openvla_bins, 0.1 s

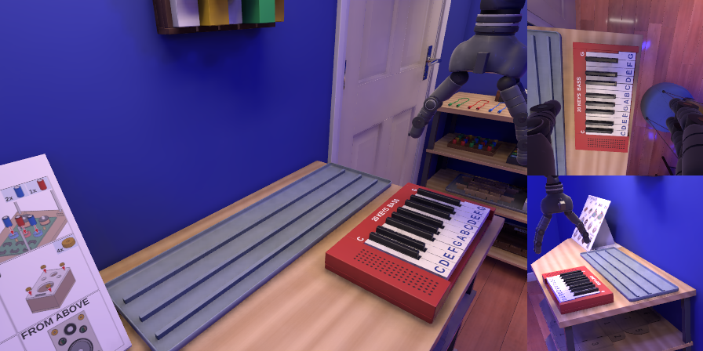R 370 -67 622, 2 90 44, 73 28 -62, 152, tips 0 -92 176, 15 90 178, -15 90 178. Base. Camera 438, -3 -90 -43

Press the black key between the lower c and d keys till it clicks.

done
